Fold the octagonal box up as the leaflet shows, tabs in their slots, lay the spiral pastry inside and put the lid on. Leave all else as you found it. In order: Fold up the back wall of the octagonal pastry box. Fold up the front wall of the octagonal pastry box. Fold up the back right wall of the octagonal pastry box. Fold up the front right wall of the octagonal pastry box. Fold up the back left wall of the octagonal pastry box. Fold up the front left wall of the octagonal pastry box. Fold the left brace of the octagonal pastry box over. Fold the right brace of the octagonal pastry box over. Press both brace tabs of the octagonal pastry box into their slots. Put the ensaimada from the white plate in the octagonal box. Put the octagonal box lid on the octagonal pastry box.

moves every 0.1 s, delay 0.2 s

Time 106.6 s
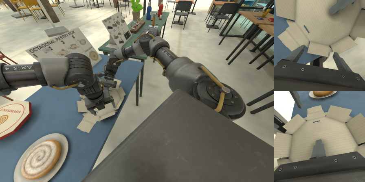C552 R441635338475564427405499532000e516556370 L453621308500600501590500544096e409530272

L479499481499514500503e479492486
L479500481499518500500e480491485
L480501482500518500500
L479502482500519500500
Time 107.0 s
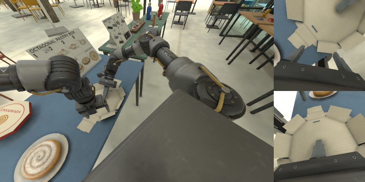C552 R441635338475564427405499532000e516556370 L445620301500600501595500533099e401528267

L478501483500519500500
L478501483499518500500
L478502484499518500500
L477502485500518500500
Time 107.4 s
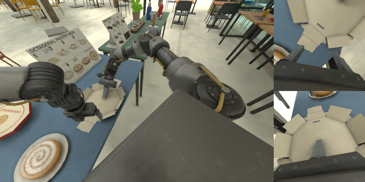C552 R441635338475564427405499532000e516556370 L437620294500600501600500506099e393525261

L476503486500518500500
L477506488500518500500
R500505500 L481512489499517500500
R500507500 L489522494499511500500
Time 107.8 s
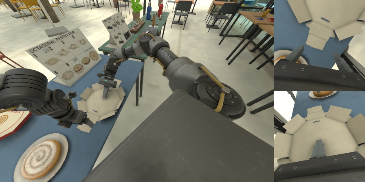C552 R441635338475564427405499532000e516556370 L427621287500600501598500481099e385525254

R501510500 L496531499e497521506
L499531501e498521507
L499524501e500517506
L500515501
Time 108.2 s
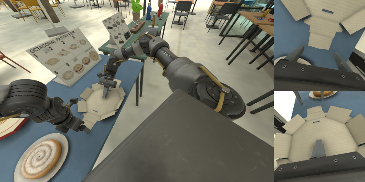C552 R441635338475563427405499532000e516557370 L423631285500600500595500468099e381531253

L500510501
L499505501
L499503501500500500479
hold
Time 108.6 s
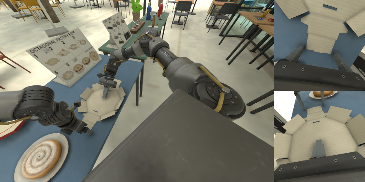C552 R441635338475563427405499532000e516557370 L423637285500600500595500468099e381536254

hold
hold
hold
hold
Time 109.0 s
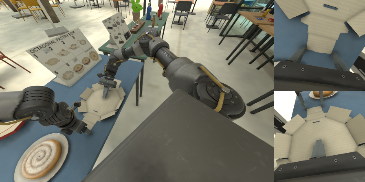C552 R441635338475563427405499532000e516557370 L423637285500600500595500468082e381536255

hold
L500501502500500499495
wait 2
L501497501492500502500
L501494502484499505500
L501492502480500507500
L502491504481500507500
